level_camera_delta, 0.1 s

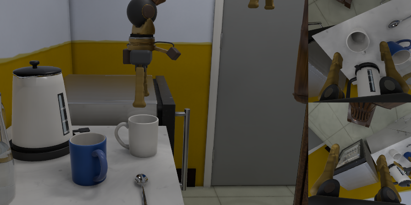R 329 -54 981, 0 100 0, -68 0 -73, 100. L -29 188 758, 0 100 -1, -5 -1 -100, 100. Camera 343, 0 26 97, 100 -2 0

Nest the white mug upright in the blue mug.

R500500500500500500500 L506515505501500499500
